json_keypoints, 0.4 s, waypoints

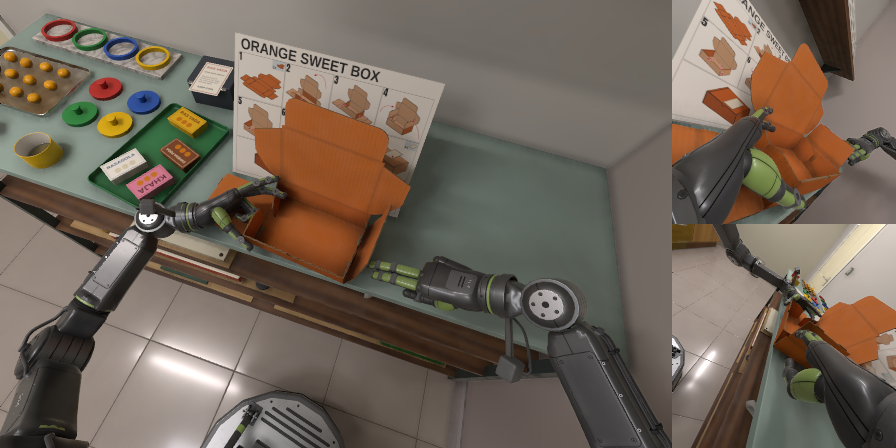R 522 -71 934, 1 15 -99, -3 99 15, 60, tips 24 76 101, 27 143 97, 14 158 94, -9 38 59, -21 38 54. L 506 276 920, 2 -99 -12, -97 1 -24, 96, tips 13 7 124, 27 -143 97, 6 -124 123, -10 -37 59, -21 -38 54. Base. Camera 299 24 1510, 43 18 -89, 49 -87 6
{"right": {"points": [521.1, -88.7, 1053.1, 523.0, -110.3, 928.5, 520.5, -31.3, 940.3], "thumb": [23.9, 75.6, 100.6], "index": [27.3, 143.0, 96.5], "middle": [14.2, 158.1, 94.2], "ring": [-9.4, 37.9, 58.9], "little": [-21.5, 38.0, 54.2]}, "left": {"points": [504.3, 394.7, 934.4, 450.1, 276.4, 905.7, 562.7, 274.9, 933.5], "thumb": [12.6, 6.6, 124.2], "index": [26.7, -143.3, 96.7], "middle": [5.7, -123.5, 123.4], "ring": [-9.6, -37.3, 58.8], "little": [-21.0, -37.8, 54.5]}, "base": [0.0, 0.0, 0.000]}

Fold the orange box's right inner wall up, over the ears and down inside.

{"right": {"points": [521.3, -88.4, 1053.5, 523.2, -107.9, 929.3, 520.7, -33.3, 940.5], "thumb": [23.6, 75.1, 100.7], "index": [26.6, 143.9, 96.2], "middle": [-7.6, 147.6, 107.4], "ring": [-9.5, 37.9, 58.5], "little": [-21.2, 38.0, 54.3]}, "left": {"points": [505.9, 392.1, 917.4, 448.2, 274.0, 895.6, 563.1, 271.8, 911.6], "thumb": [7.9, 8.2, 123.5], "index": [26.7, -143.2, 96.8], "middle": [-3.0, -119.0, 124.9], "ring": [-9.7, -37.2, 58.4], "little": [-20.5, -37.9, 54.7]}, "base": [0.1, 0.0, 0.001]}
